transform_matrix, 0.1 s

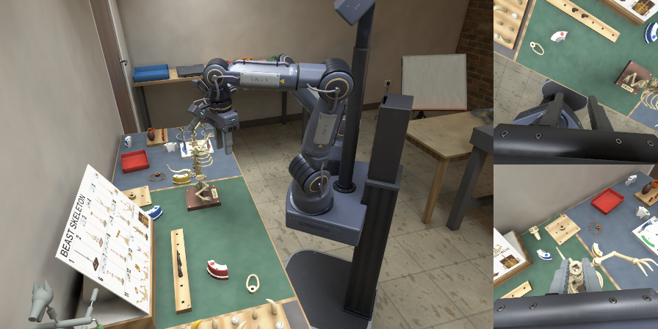R 529 189 348, 66 11 -74, 17 -98 1, 19. L 281 373 392, 0 0 -100, 89 -45 0, 37. Base. Camera -184 1118 849, 40 -76 -51, -90 -44 -5
right matrix: 0.730 0.174 0.661 0.529 0.134 -0.985 0.112 0.189 0.670 0.006 -0.742 0.348; gripper: 0.019
left matrix: 0.452 0.892 -0.003 0.281 0.892 -0.452 -0.005 0.373 -0.006 0.000 -1.000 0.392; gripper: 0.037
base: 0.000 0.000 0.000

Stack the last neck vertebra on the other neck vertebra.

right matrix: 0.730 0.175 0.661 0.529 0.134 -0.985 0.112 0.188 0.671 0.007 -0.742 0.339; gripper: 0.000
left matrix: 0.452 0.892 -0.003 0.281 0.892 -0.452 -0.004 0.373 -0.005 -0.001 -1.000 0.392
